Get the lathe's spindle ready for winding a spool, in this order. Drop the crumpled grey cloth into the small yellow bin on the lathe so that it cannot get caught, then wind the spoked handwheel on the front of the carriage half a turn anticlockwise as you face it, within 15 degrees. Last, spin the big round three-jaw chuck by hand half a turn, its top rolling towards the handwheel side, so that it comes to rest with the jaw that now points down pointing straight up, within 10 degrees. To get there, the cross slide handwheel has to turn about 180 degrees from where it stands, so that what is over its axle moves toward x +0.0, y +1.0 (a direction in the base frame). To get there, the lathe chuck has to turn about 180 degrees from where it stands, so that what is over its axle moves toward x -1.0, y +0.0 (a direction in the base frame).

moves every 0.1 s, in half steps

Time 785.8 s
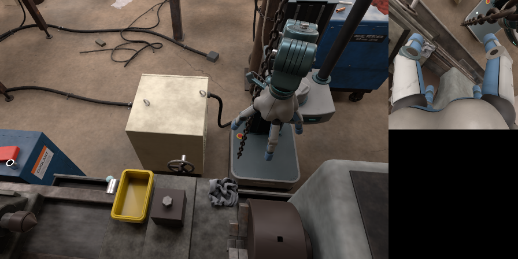C557 R549654349500600500599500490161t500407658i593500658m500593658r407500658e574621409

hold
hold
R497502495500502500500
R492504489500506502500
R487506480498508502500e507502481
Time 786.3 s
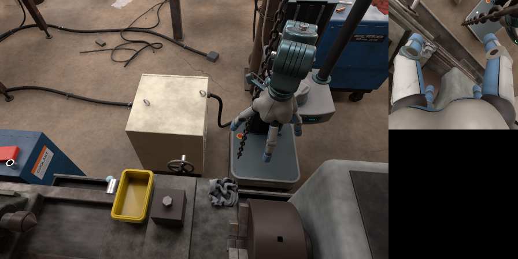C557 R547655348499600500599501487161t500407658i593500658m500593658r407500658e574622408

R484508475497512504500e512502474
R480510471497514504500e513502468
R475512468497518504500e512504463
R473514467497520506500e512504461
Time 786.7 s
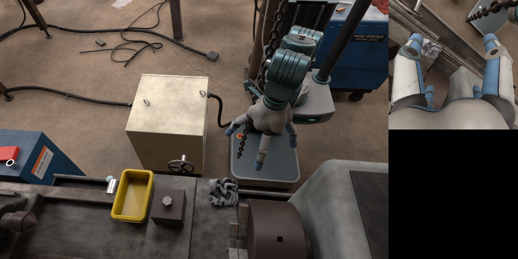C557 R543657342498600498597502476161t500407658i593500658m500593658r407500658e576622401

R470516469497522506500e514506462
R470516473497522506500e518506464
R469518475495524505500e517506466
R470518481495524505500e519506470
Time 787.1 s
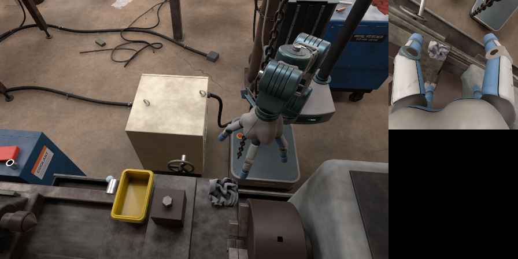C557 R536661336494600496592504460161t500407658i593500658m500593658r407500658e579623393

R472518488495522505500e518508474
R475518492495520505500e517508478
R478516497497520506500e517508484
R480514501497518506500e514506488
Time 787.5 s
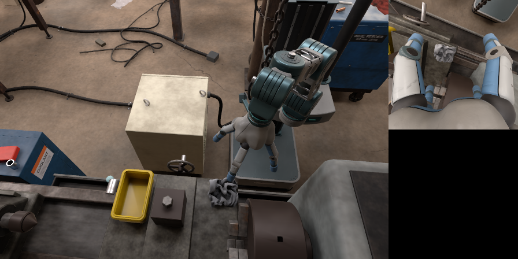C557 R531664335490599495584505447161t500407658i593500658m500593658r407500658e582625388

R481514505497516504500e511506492
R485512506498512502500e509508493
R489508504498510502500e509506497
R493504503e506504499
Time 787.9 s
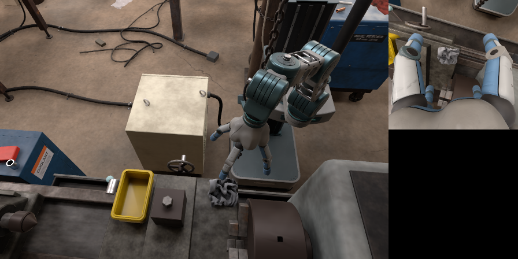C557 R528667335489599493579505440161t500407658i593500658m500593658r407500658e584626387

R497500504
hold
hold
R500500500500502500500t500501500i499500500m500499500r501500500
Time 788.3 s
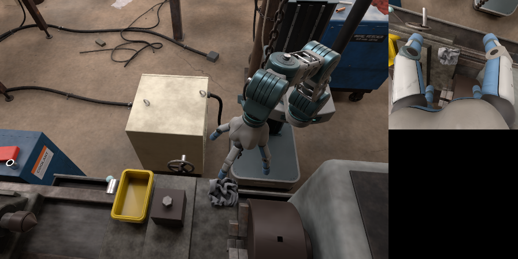C557 R528667336488599494579505439161t500407658i593500658m500593658r407500658e584626387

R498504500500506500500t500512500i488500500m500488500r512500500
R496510497500512498500
R492518497501522496500t500511499i489500499m500489499r511500499
R489524494501530496500t500511499i490500499m500490499r510500499
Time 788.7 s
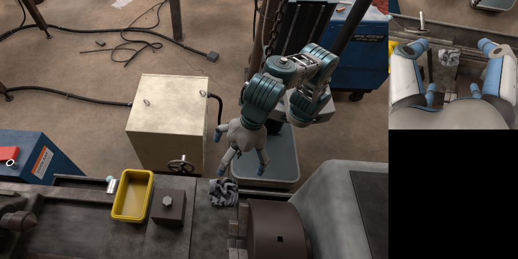C557 R527669335489599495572504430141t500421657i580500658m500580658r420500658e583627386

R487528492499534496500t500510500i489500500m500489500r511500500
R487530492499536496500t500508501i487500502m500487502r513500502
R487530492501538494500t500503500i496500500m500496500r504500500
R487530492501538494500t500509500i488500500m500488500r512500500
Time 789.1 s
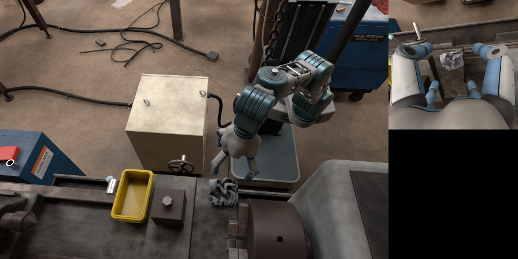C557 R525676334492600498551502414120t500430658i569500658m500569658r431500658e580631382

R487530490501538494500t500519499i475500498m500475498r525500498
R487528490499538494500t500498500i503500499m500503499r497500499
R488528488499538494500
R486528486501538496500
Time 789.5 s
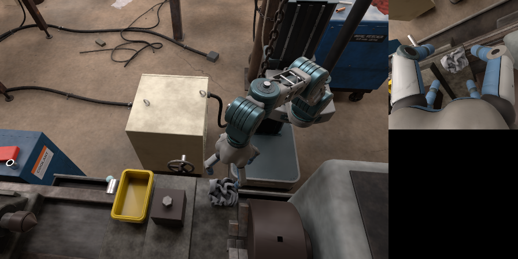C557 R522682331496600499525500403116t500432658i567500658m500567658r433500658e577634379

R488528484501536496500
R489530482501536496500
R488536476501530496500
R487540468501524496500
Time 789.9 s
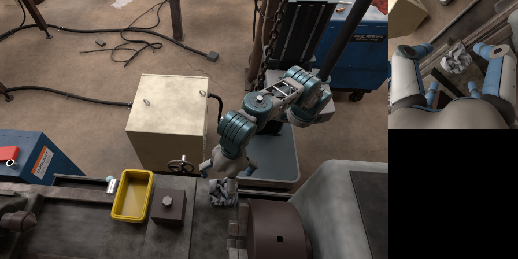C557 R520689327499600501501501400122t500430658i570500657m500570657r430500657e573638375

R489536466498514498500
R492526472
R498512486
hold
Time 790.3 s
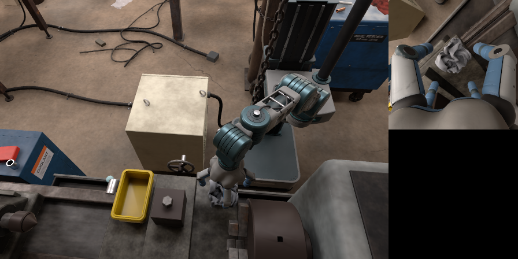C557 R518693322500600500497500400122t500430658i570500657m500570657r430500657e570642371

R500500500500500500500
hold
hold
R500508500
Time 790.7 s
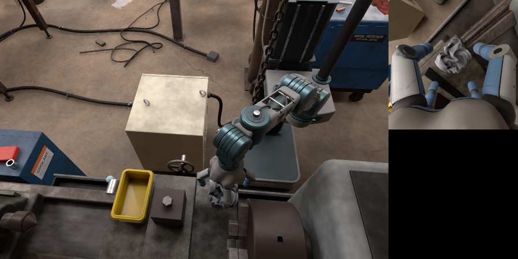C557 R518693322500600500497500400122t500430658i570500657m500570657r430500657e570642371

R498518498
R499532496
R499542496e503496505
R500546498e503494507
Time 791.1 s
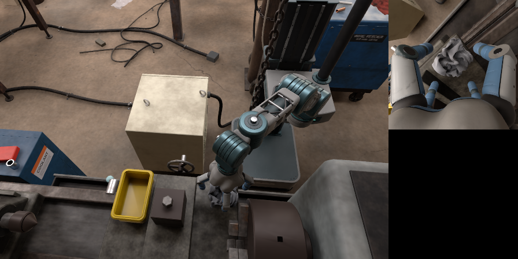C557 R518701321500600500497500400122t500430658i570500657m500570657r430500657e570642370

R500544500e505498505
R500540500e506504501
R502536500e506502501
R502530500
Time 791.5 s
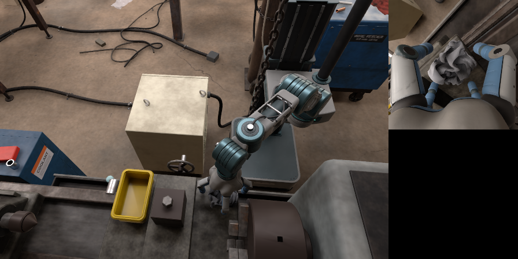C557 R518709321500600500497500400122t500430658i570500657m500570657r430500657e571642371

R500526500
R500518500
R500512502
R500506500
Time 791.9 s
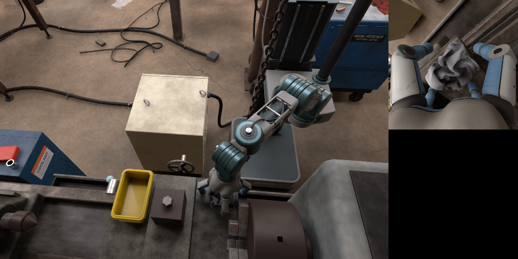C557 R518712322500600500497500400122t500430658i570500657m500570657r430500657e571643371

hold
hold
hold
R500504500
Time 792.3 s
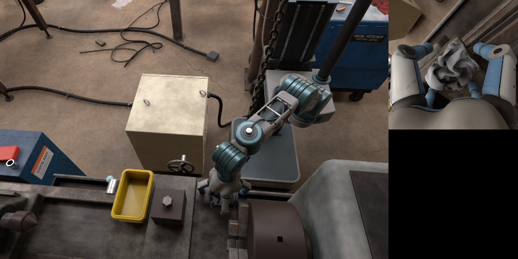C557 R518712321500600500497500400122t500430658i570500657m500570657r429500657e571643370

R500506500r500500501
Rm500500501
R500506500
hold
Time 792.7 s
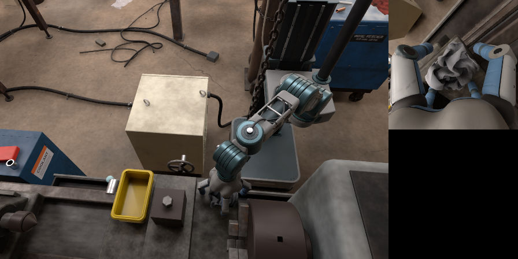C557 R518712321499600499497499400122t500430658i570500657m500570658r430500658e571642371

hold
R500504500t500512500i487500500m500489500r511500500
R500500500
Rt500511500i488500500m500489500r511500500
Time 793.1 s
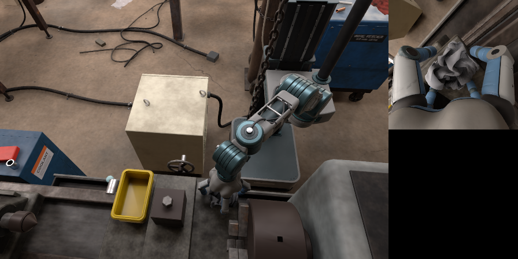C557 R518712321500600500497500400104t500441658i560500657m500563658r437500658e571642371

Rt500512500i488500500m500489500r511500500
Rt500512500i500500501m500488500r499500500
Rt500512500i501500500m500488500r499500500
Rt500501499i495500499m500496499r505500499
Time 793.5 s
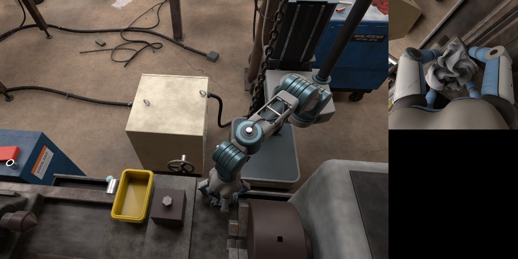C557 R518712321500600500497500400092t500449658i559500658m500559658r437500658e571642371

Rt500503499i488500499m500491499r512500499
Rt500506498i483500498m500485498r516500499
R500498500i485500498m500486498r514500499
R500490500i487500499m500487499
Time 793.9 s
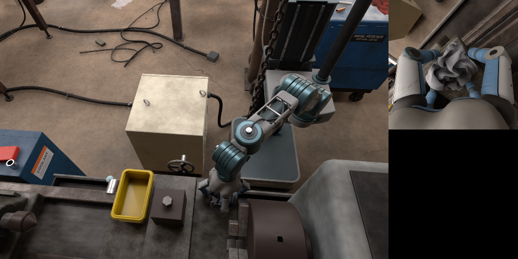C557 R518712321500600500497500400091t500449657i556500657m500558657r440500657e571643371

R500476500500502502500
R502458502500504502500r512501499
R507446509500506502500t500505499m500488499
R514440516500506500500
